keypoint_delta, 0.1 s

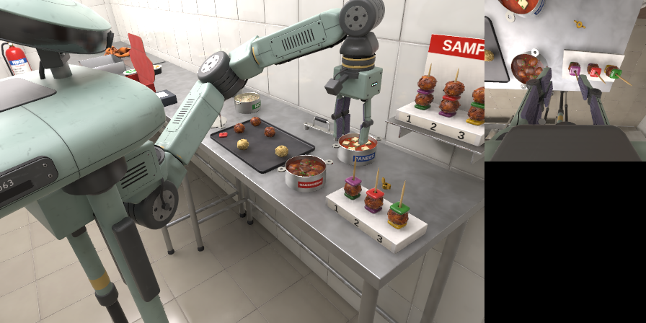R 217 352 666, 1 100 0, 58 0 -81, 47. Base. Camera 536, -5 52 85, 100 10 0

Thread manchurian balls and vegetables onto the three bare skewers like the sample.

R473515559496499501501501504 B500500500
